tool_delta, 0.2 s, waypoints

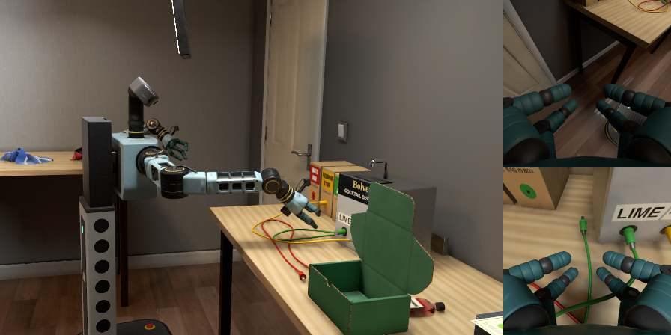R 229 470 1597, 71 64 30, 39 0 -92, 33, tips 19 -25 109, 19 25 109, -19 21 131, -19 -21 131. L -316 393 2363, 74 57 -36, -44 0 -90, 34, tips 19 25 110, 19 -25 109, -19 -21 131, -19 21 131. Base. Camera 546, 1 18 98, 100 -4 0

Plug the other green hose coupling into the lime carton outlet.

R495503529500500500499t500500501i500500500m500500500r500500500 L500499500500500500499t500500500i500500500m500499500r500501499 B500500500
